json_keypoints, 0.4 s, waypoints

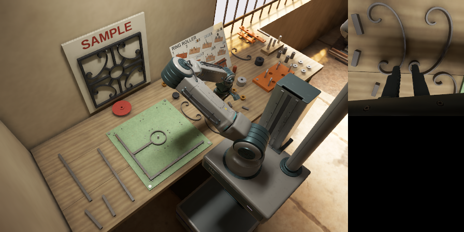R -152 -319 87, 0 0 -100, 99 10 0, 18. Base. Camera 612 192 1134, -40 -47 -79, -76 65 0
{"arm": {"points": [-151.8, -318.6, 207.3, -170.9, -320.8, 87.4, -132.9, -316.9, 87.3]}, "base": [0.0, 0.0, 0.000]}

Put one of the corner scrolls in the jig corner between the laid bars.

{"arm": {"points": [-154.7, -285.6, 159.4, -173.8, -287.5, 39.4, -135.8, -284.0, 39.4]}}
